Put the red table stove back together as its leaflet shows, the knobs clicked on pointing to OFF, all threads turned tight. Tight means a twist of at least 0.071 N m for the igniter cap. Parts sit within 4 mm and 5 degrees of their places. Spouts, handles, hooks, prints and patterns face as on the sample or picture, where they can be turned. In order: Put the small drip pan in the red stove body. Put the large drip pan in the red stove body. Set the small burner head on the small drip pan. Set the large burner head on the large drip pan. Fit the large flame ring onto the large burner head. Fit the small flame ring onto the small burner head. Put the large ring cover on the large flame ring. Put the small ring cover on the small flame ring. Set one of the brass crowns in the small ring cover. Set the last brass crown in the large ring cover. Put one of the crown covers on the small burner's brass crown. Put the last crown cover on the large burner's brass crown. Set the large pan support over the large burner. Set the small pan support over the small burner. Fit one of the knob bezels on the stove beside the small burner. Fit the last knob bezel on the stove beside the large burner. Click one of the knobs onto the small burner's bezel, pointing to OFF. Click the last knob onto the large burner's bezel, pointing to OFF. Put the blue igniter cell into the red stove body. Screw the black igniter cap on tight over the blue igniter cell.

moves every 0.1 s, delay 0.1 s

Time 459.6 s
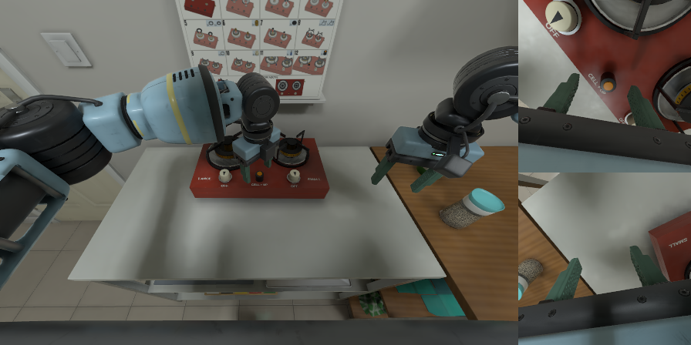C549 R574577309500600500403500525070e633525261 L495591331500600500570500571070e425538298 E500550

L458492482
L454494481e450496486
L452496480e451495483
L452497479
L455498480
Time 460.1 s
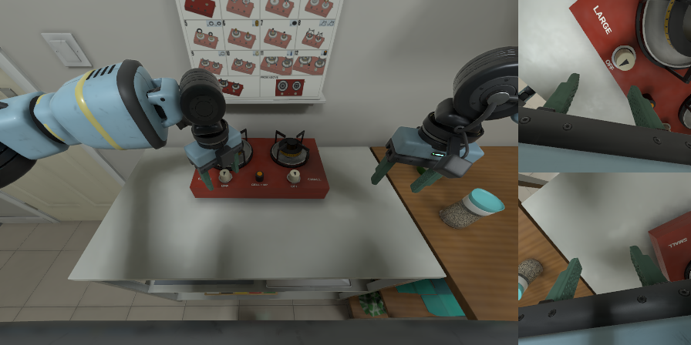C549 R574578310500600500403500525070e633525261 L473588321500600500570500571070e404536292 E500550

L458498482
L466499485
L475499489
L486500494
L494500498
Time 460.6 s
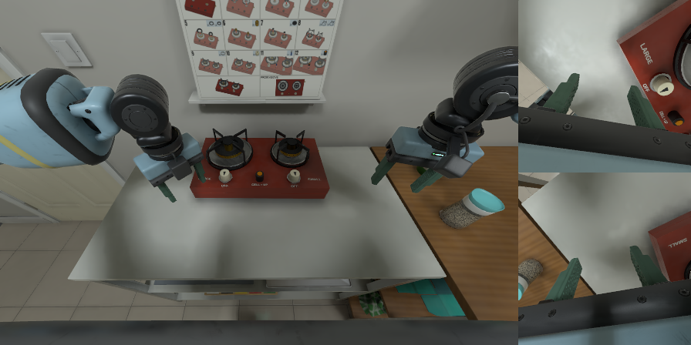C549 R574577310500600500403500525070e633525261 L454587312500600500570500571070e384537280 E500550

L499500500
hold
hold
hold
hold
